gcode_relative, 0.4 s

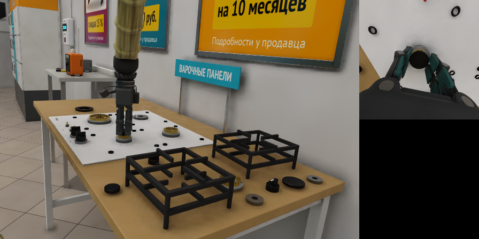R 531 -404 54, 0 0 -100, 77 64 0, 44. Base. Camera -173 -1102 344, 81 53 -24, 56 -82 7

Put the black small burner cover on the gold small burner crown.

G91 G1 X-0.4 Y0.0 Z-6.5 A0.0 B0.0 C0.0 S34.0
